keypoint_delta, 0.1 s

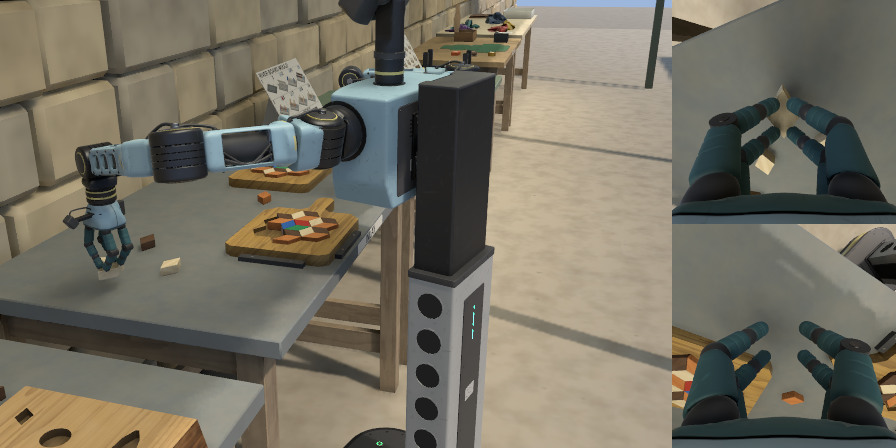R 38 557 2045, 0 100 0, 15 -1 -99, 31, tips 18 -24 131, 19 23 131, -19 24 131, -19 -24 131. L -486 609 1416, 0 100 0, -81 -1 59, 6, tips 19 10 130, 19 -12 130, -19 -12 130, -19 11 130. Base. Camera 672, 0 35 94, 100 1 0

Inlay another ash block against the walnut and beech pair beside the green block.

R500500500i500500500m500500500r500500500 L541475527505499495496499503t500494497i500511496m500511496r500491495 B500500500
